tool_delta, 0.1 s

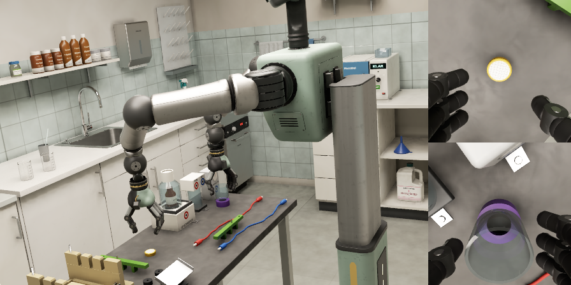R -47 718 2083, 1 100 0, 86 -1 50, 72, tips 0 -46 145, 23 44 146, 0 44 147, -23 44 146. L -310 693 1679, 1 100 1, -99 1 11, 62, tips 0 41 145, 23 -38 147, 0 -39 147, -23 -39 147. Base. Camera 792, -3 24 97, 99 11 0

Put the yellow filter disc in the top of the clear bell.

R500500500500500500501t500500500i500500500m500500500r500500500 L507501521499500489499t500500500i500500500m500500500r500499500 B500500500
